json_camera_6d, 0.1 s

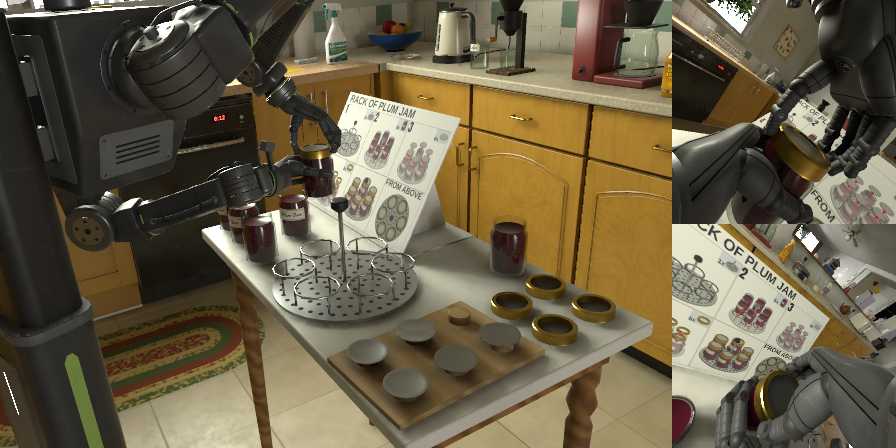R -45 -154 1178, 7 93 37, 100 -9 3, 64, tips 14 4 105, 17 81 107, 3 80 105, -10 76 102, -23 78 91. L -27 -116 1195, 97 1 25, 23 39 -89, 58, tips 13 1 105, 17 -69 105, 3 -70 105, -11 -72 102, -24 -73 91. Base. Camera 532, -7 -92 -39
{"right": {"position": [-0.045, -0.154, 1.178], "rotation": [-0.066, -0.365, 0.929, 0.995, -0.093, 0.034], "gripper": 0.064, "thumb": [0.014, 0.004, 0.105], "index": [0.017, 0.081, 0.107], "middle": [0.003, 0.080, 0.105], "ring": [-0.010, 0.076, 0.102], "little": [-0.023, 0.078, 0.091]}, "left": {"position": [-0.027, -0.116, 1.195], "rotation": [0.106, -0.922, -0.373, 0.225, 0.387, -0.894], "gripper": 0.058, "thumb": [0.013, 0.001, 0.105], "index": [0.017, -0.069, 0.105], "middle": [0.003, -0.070, 0.105], "ring": [-0.011, -0.072, 0.102], "little": [-0.024, -0.073, 0.091]}, "base": [0.000, 0.000, 0.000]}

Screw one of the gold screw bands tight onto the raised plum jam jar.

{"right": {"position": [-0.046, -0.153, 1.177], "rotation": [-0.402, -0.303, 0.864, 0.913, -0.212, 0.350], "gripper": 0.066, "thumb": [0.014, 0.002, 0.105], "index": [0.017, 0.082, 0.107], "middle": [0.003, 0.082, 0.105], "ring": [-0.011, 0.078, 0.102], "little": [-0.023, 0.080, 0.090]}, "left": {"position": [-0.027, -0.116, 1.195], "rotation": [0.115, -0.920, -0.374, 0.191, 0.390, -0.901], "gripper": 0.043, "thumb": [0.013, -0.039, 0.103], "index": [0.017, -0.044, 0.100], "middle": [0.004, -0.057, 0.102], "ring": [-0.011, -0.064, 0.102], "little": [-0.022, -0.064, 0.092]}, "base": [0.000, 0.000, 0.000]}
